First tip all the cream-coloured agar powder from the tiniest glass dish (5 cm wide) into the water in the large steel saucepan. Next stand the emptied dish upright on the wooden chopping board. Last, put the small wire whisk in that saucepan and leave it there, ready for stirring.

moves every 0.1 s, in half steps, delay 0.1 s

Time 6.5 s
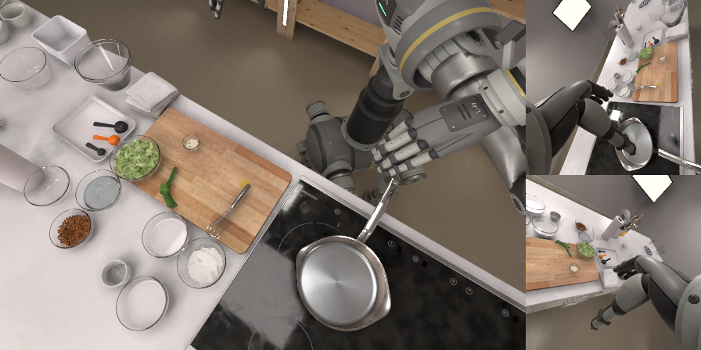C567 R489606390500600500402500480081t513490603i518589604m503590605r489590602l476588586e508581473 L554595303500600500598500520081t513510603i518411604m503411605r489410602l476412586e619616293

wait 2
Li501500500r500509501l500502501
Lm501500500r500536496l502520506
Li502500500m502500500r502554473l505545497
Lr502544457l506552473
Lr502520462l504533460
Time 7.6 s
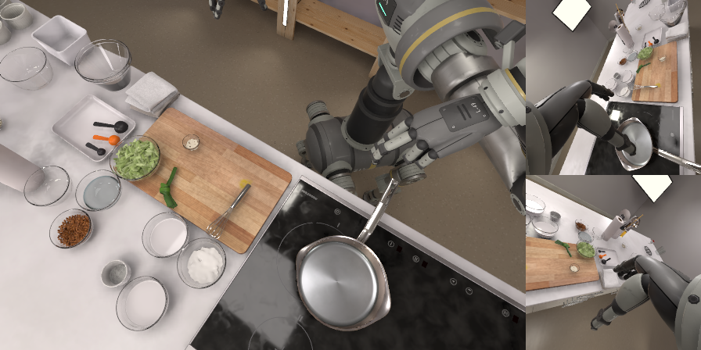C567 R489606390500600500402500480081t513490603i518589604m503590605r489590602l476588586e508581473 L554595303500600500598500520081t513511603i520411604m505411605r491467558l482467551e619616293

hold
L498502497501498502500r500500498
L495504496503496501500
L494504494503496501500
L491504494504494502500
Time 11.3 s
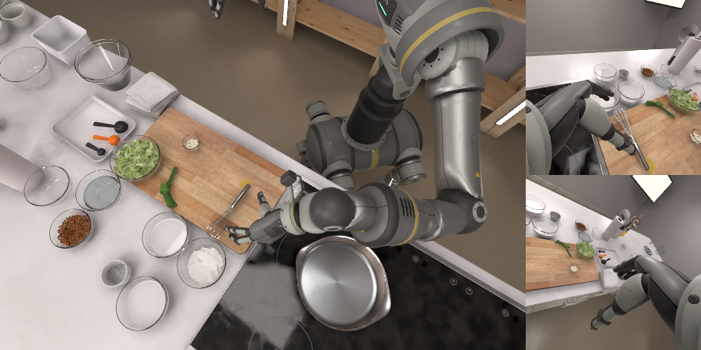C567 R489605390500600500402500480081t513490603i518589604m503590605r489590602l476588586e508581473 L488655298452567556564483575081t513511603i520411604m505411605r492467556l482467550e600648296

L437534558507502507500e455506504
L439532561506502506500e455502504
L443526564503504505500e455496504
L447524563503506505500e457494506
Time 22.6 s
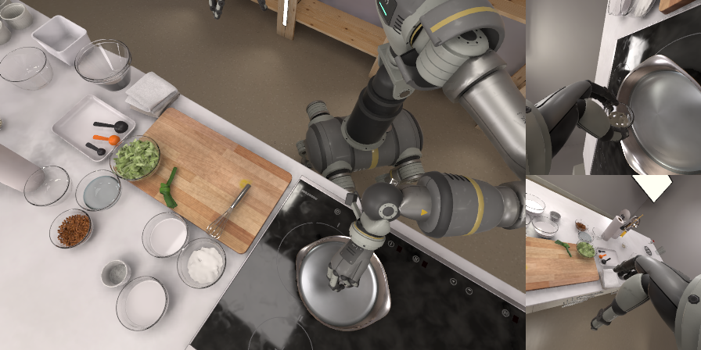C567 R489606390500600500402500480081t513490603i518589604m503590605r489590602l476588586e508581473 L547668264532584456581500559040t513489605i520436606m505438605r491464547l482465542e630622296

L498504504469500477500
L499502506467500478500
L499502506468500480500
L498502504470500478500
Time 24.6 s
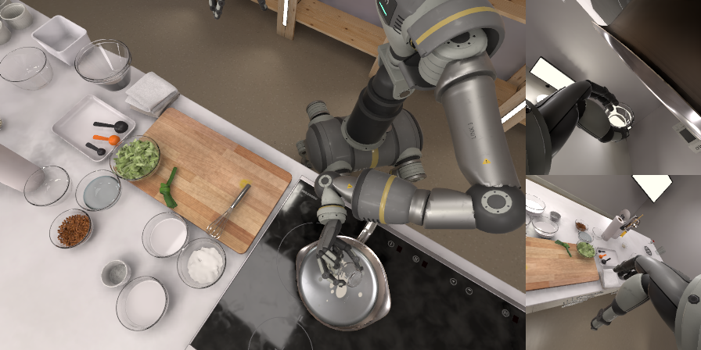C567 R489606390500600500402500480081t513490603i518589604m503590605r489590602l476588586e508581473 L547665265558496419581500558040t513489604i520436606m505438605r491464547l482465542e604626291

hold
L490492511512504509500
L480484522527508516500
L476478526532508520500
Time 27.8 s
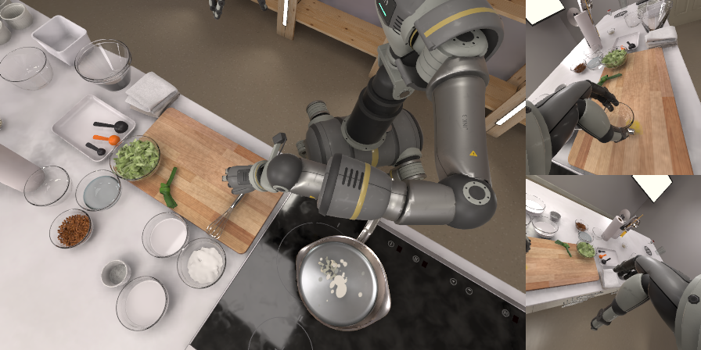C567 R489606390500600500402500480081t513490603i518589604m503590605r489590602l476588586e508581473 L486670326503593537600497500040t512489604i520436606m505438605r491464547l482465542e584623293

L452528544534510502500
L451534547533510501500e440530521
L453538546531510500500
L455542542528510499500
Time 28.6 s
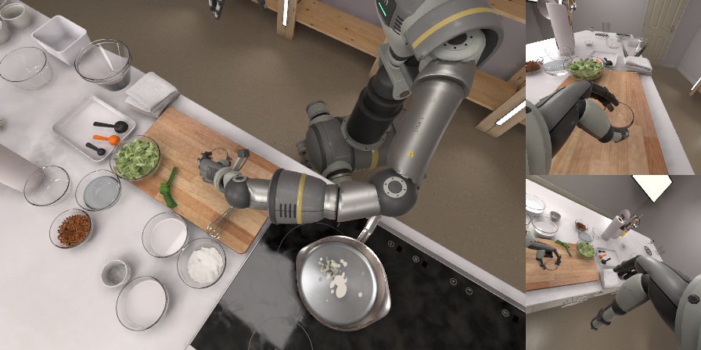C567 R489606390500600500402500480081t513490603i518589604m503590605r489590602l476588586e508581473 L468685345511569571599500485040t513490604i520436606m505438605r491464547l482465542e560641304

L493524507t502488499i499507499m500505499
Lt500496500i500502500m500502500
L502502499t499500500i500499500m500499500
Lt499500500
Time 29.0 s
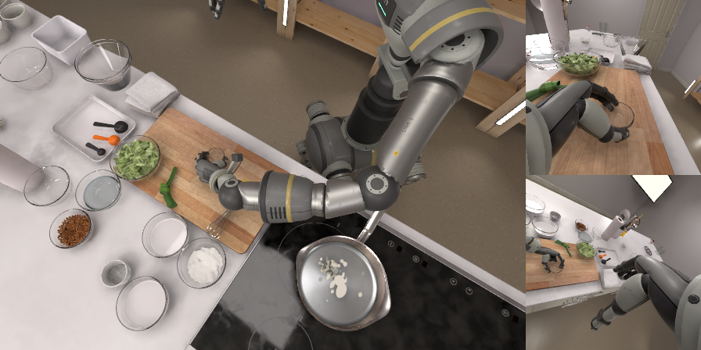C567 R489605390500600500402500480081t513490603i518589604m503590605r489590602l476588586e508581473 L466689347512567573599500484041t513491604i520436606m505438605r491464547l482465542e559643306

Lt500501500i500499500m500499500
Li500499500m500499500
Lt500503500i500497500m500497500
Lt500506500i500493500m500492500r500501502l500501502
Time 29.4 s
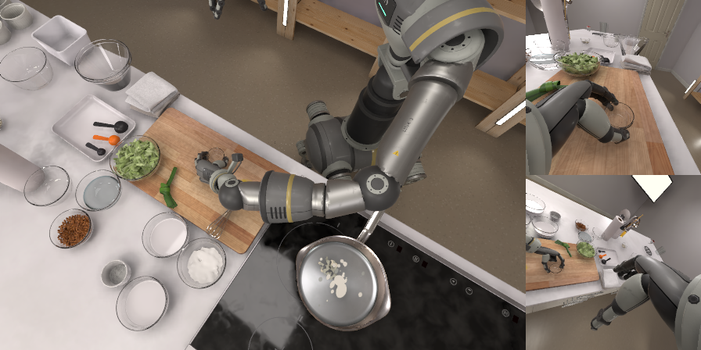C567 R489606390500600500402500480081t513490603i518589604m503590605r489590602l476588586e508581473 L466689346512567573599500484044t513492604i520434606m505436605r491464547l482465542e559643306

Lt500507500i500491500m500489500r500502503
Lt500504500r500502505l501502505
Lt500501500r500500504l501501503
Lt500499500r500500502
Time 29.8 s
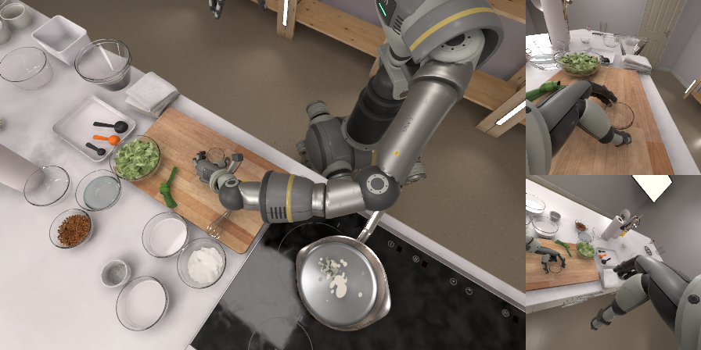C567 R489606390500600500402500480081t513490603i518589604m503590605r489590602l476588586e508581473 L466689346512567573599500484060t512498604i520425606m506425605r491466551l482467546e559643306

Lr500500502l500500501
Ll500500501
Lr500500502l500500501
Lr500500502l500500501
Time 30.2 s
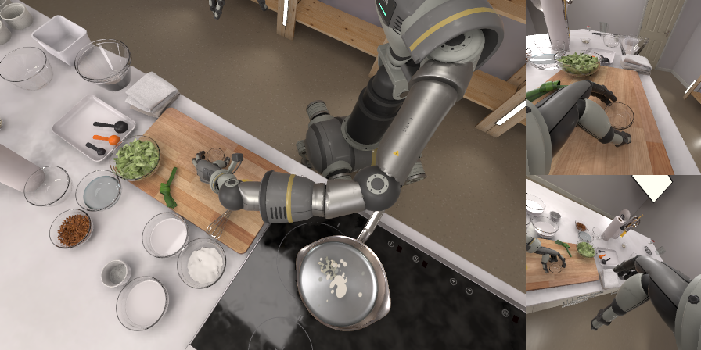C567 R489606390500600500402500480081t513490603i518589604m503590605r489590602l476588586e508581473 L466689346512567573599500484060t512497604i520425606m506425605r491466554l482467548e559643306

Ll500500501
L499496498l500500501
L498478489l501500501
L500456477498502501500t500498500m500501500l501500501
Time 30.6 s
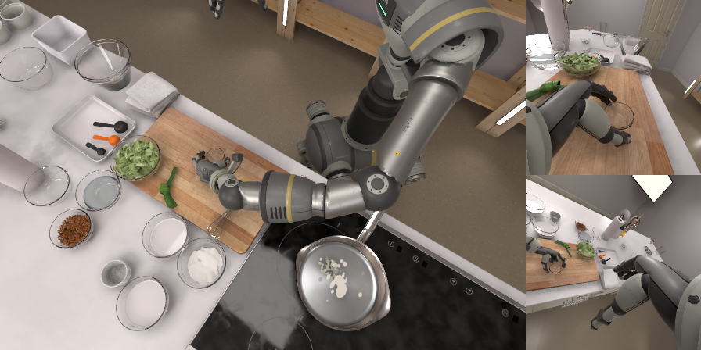C567 R489606390500600500402500480081t513490603i518589604m503590605r489590602l476588586e508581473 L466688346512567573599500484060t512497604i520425606m506425605r491466555l482467549e559642306

L506454464492508503500t500497500
L513464457486514504500t501492500i500502500m500504500r500500499e504470491
L516472450483516506500t500498500m500503500r501500500e505470490
L520476445481518507500t500498500i500503500m500504500
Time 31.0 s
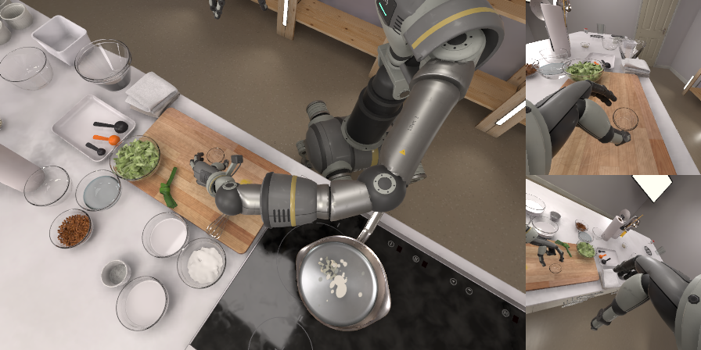C567 R489606390500600500402500480081t513490603i518589604m503590605r489590602l476588586e508581473 L467680338515573567597501478053t513492604i520426606m505427605r491466555l482467550e560636303

L525482445477522509500t500499500i500504500m500503500
L527486441476524510500t500497500m500504500
L530492439473526510500t500496500i500504500m500504500r499500500
L531498436473526510500t500495500i500504500m500504500
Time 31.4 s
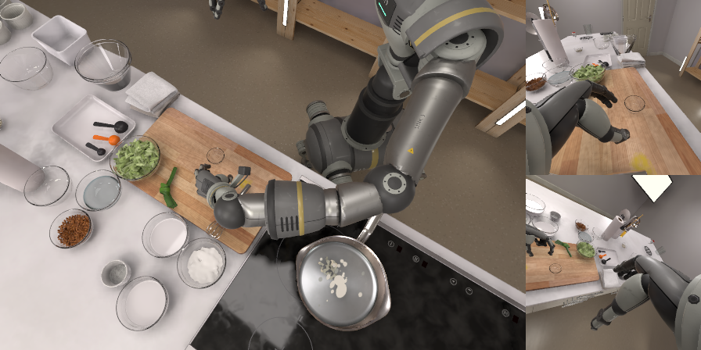C567 R489606390500600500402500480081t513490603i518589604m503590605r489590602l476588586e508581473 L473676325519584551592502462047t513490604i520430606m505431605r492466555l482467550e562633301

L533506432475526509500t500496500i500504500m500505500
L532512433477522509500t500496500i500505500e512488493
L521510459485514507500i500502500
L508504486t500492499i499504499m500504499r500500499l500500499
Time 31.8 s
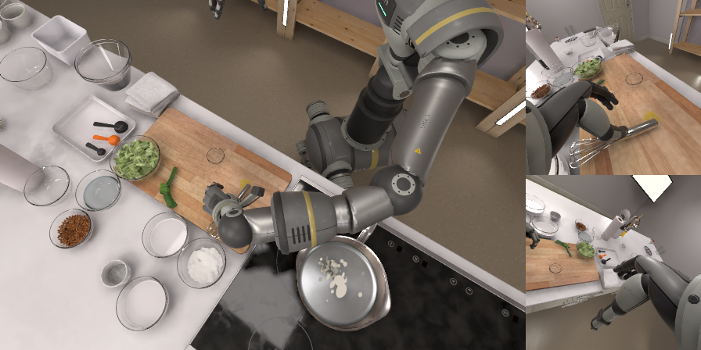C567 R489606390500600500402500480081t513490603i518589604m503590605r489590602l476588586e508581473 L480678311520592532585500447037t513486604i520435606m505437605r491466555l482467550e565631300

Lt500501500i500501500m500501500r501500500l500500501
L498500501499500498500t500501500i500501500m500499500r500500501
Lr500500501l500500501
hold
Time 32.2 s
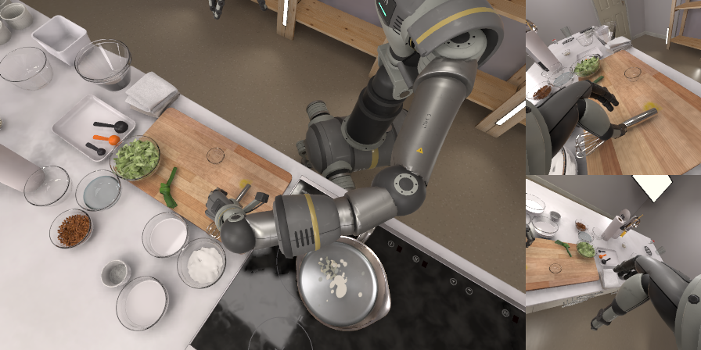C567 R489606390500600500402500480081t513490603i518589604m503590605r489590602l476588586e508581473 L480679310520593531584500445035t513484604i520437605m505437605r492466556l482467550e564631300

L501504502t500499500i500502500m500501500
L505522508t500497500m500502500r500500499
L508540514t500491499i500505499m500505499r500500498l500500498
L511544514t500498500i500502500m500502500r500500499l500501500
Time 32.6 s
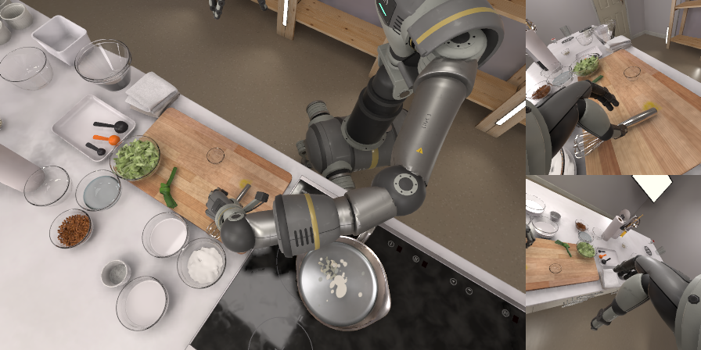C567 R489606390500600500402500480081t513490603i518589604m503590605r489590602l476588586e508581473 L481682312521593531584499445032t513483604i520438605m505438605r492466555l482467550e565632300

L509538511t500495499i500504499m500503499l500500499
L506530510t500502500i500500501m500500501r500500501l500500501
L505522508t500496500i500502500m500502500
L503512505t501490498i499505499m500505499r500500498l501500498
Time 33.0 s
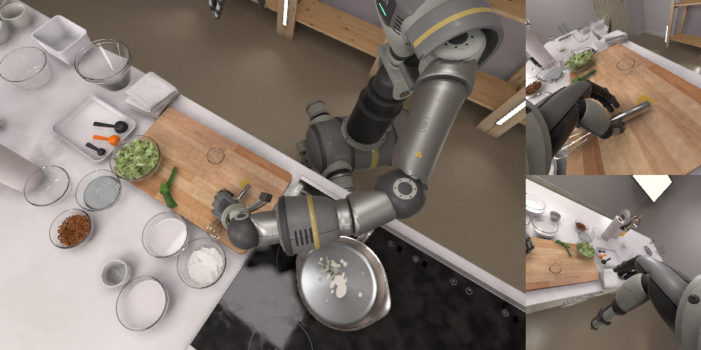C567 R489606390500600500402500480081t513490603i518589604m503590605r489590602l476588586e508581473 L483689314521593531584499446025t513479604i520441605m505441605r492466555l482467550e567635300

Lt500501501i500500499m500501500r500500501l501500500
Li500498500m500499500r500500501
Lt499504501i501499501m500500501
Lt500497500i500503500m500504500
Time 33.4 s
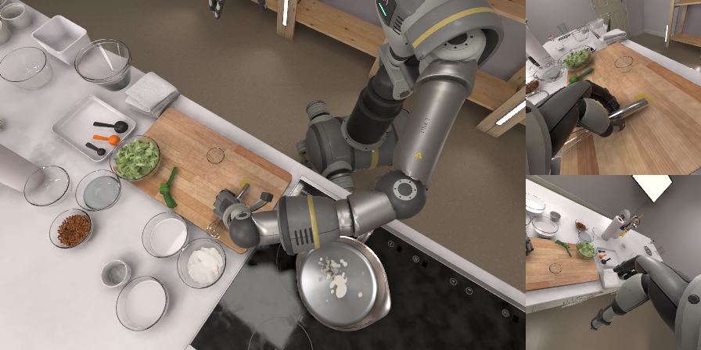C567 R489606390500600500402500480081t513490603i518589604m503590605r489590602l476588586e508581473 L483690314521593531584499446023t513478604i520442605m505442605r492466555l482467550e567635300

Lt500495500i500504500
Lt500495500i500505500m500505500
Lt500496500m500504500
Lt499500500i500504500m500505500
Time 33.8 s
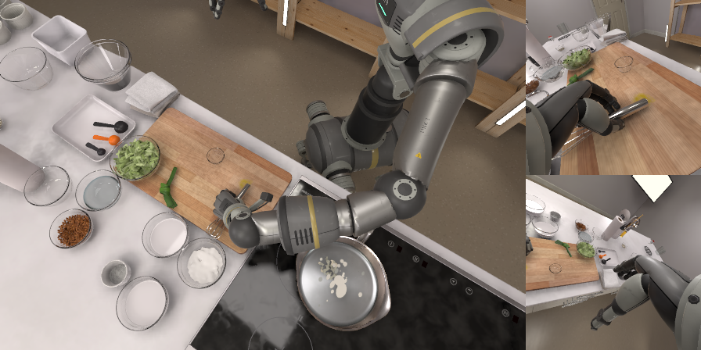C567 R489606390500600500402500480081t513490603i518589604m503590605r489590602l476588586e508581473 L483690314521593531584499446015t513474605i520446605m505447605r492466556l482467550e567635300

Lt500495498i499502499m500502499
Lt501485495i499506498m499505497r500500498l500500498
Lt503475490i498509496m499509495
Lt503475490i499511496m499510495r500500497
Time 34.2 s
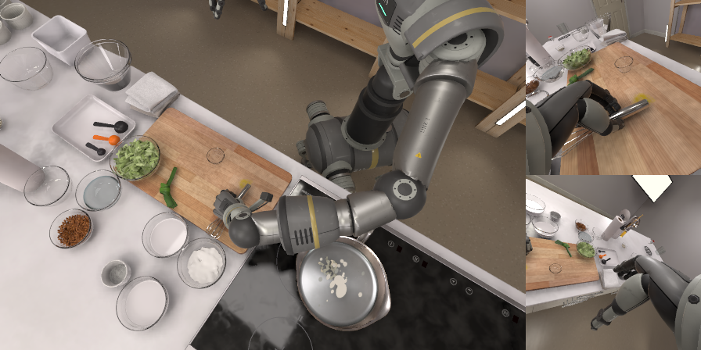C567 R489606390500600500402500480081t513490603i518589604m503590605r489590602l476588586e508581473 L483690314521593531584499446012t513473604i520447605m505448605r492466555l482467549e567635300

L500498500m500511495l501500498
L501486502t503478491i498512496r500500498
L503472505i498512496r500500498l501500498
L503464505r500500498l500500498
